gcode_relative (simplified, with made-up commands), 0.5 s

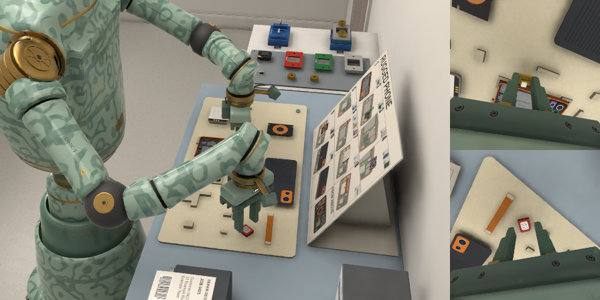R 520 -276 41, 0 1 -100, -63 -77 -1, 34. L 467 -1 45, 0 0 -100, 14 -99 0, 22. Base. Camera 612 -1141 924, -12 77 -62, 99 16 0

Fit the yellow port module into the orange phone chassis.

T2 G91 G1 X-39.8 Y12.3 Z0.4 A0.0 B0.1 C-47.6 S18.0
